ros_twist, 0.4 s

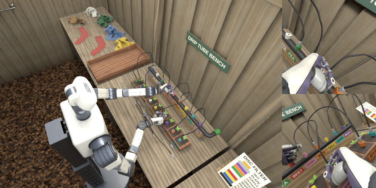R 600 20 920, 74 60 -31, 65 -75 12, 0, tips 20 36 106, 19 57 108, 7 45 63, -10 44 55, -22 42 51. L 761 93 1019, 66 -66 -36, -66 -74 12, 1, tips 21 -35 106, 19 -56 107, 7 -45 63, -10 -43 56, -22 -42 50. Base. Camera 83 -585 2204, 28 53 -80, 88 -48 -1

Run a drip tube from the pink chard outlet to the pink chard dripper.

right_twist: {linear: {x: 0.000, y: 0.000, z: 0.000}, angular: {x: 0.00, y: 0.00, z: 0.00}}
right_gripper: {position: 0.000}
right_thumb: {thumb_x: 0.000, thumb_y: 0.000, thumb_z: 0.000}
right_index: {index_x: 0.000, index_y: 0.000, index_z: 0.000}
right_middle: {middle_x: 0.000, middle_y: 0.000, middle_z: 0.000}
right_ring: {ring_x: 0.000, ring_y: 0.000, ring_z: 0.000}
right_little: {little_x: 0.000, little_y: 0.000, little_z: 0.000}
left_twist: {linear: {x: 0.000, y: 0.000, z: 0.000}, angular: {x: 0.00, y: 0.00, z: 0.00}}
left_gripper: {position: 0.000}
left_thumb: {thumb_x: 0.000, thumb_y: 0.000, thumb_z: 0.000}
left_index: {index_x: 0.000, index_y: 0.000, index_z: 0.000}
left_middle: {middle_x: 0.000, middle_y: 0.000, middle_z: 0.000}
left_ring: {ring_x: 0.000, ring_y: 0.000, ring_z: 0.000}
left_little: {little_x: 0.000, little_y: 0.000, little_z: 0.000}
cmd_vel: {linear: {x: 0.000, y: 0.000}, angular: {z: 0.000}}
